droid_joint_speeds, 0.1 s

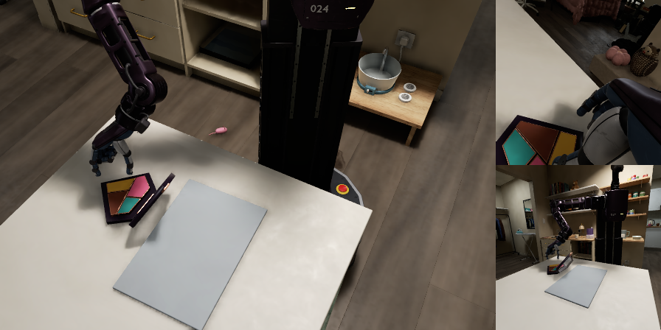R joints 77 92 -126 118 15 -65 159, 320 -475 75, 37 2 -93, 5 -100 0, 36, tips 12 6 105, 12 73 106, 5 37 62, -8 34 54, -18 33 49. Torso joints 730. Base. Camera 957 -198 855, -64 2 -77, 3 100 0

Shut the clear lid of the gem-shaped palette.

[0.06, 0.16, 0.30, 0.23, 0.13, 0.14, -1.09, 0.72, 0.000, 0.000, 0.000, 0.000, -0.017, 0.001, 0.000, 0.000, 0.000, 0.000, 0.000, 0.000, 0.000, 0.000, 0.000, 0.000, 0.000, 0.000, 0.00]
